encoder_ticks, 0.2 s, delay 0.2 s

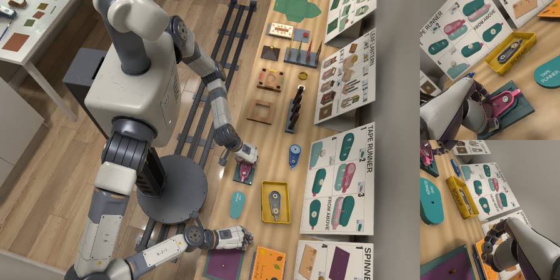R joints -21 68 -26 118 -45 -26 74, 437 -326 880, 55 -15 -82, 75 53 40, 20, tips 15 29 124, 24 64 125, 7 64 125, -10 42 56, -22 42 51. L joints 23 21 -70 111 -7 -83 68, 411 0 833, 3 -1 -100, -100 8 -3, 24, tips 15 -20 124, 15 -74 125, 6 -45 63, -10 -42 56, -22 -41 51. Torso joints 794. Base. Camera 344 -465 1942, -9 44 -89, 98 19 0
1806,2819,1756,3396,1540,1757,2894,20,15,29,124,24,64,125,7,64,125,-10,42,56,-22,42,51,2305,2285,1251,3308,1969,1106,2824,24,15,-20,124,15,-74,125,6,-45,63,-10,-42,56,-22,-41,51,794,0,0,2048

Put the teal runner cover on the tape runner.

1806,2820,1756,3396,1541,1757,2893,5,17,43,120,23,56,122,7,59,123,-11,43,56,-22,42,51,2305,2285,1252,3307,1969,1107,2824,26,15,-18,124,15,-76,125,6,-45,63,-10,-42,56,-21,-41,51,794,0,0,2048
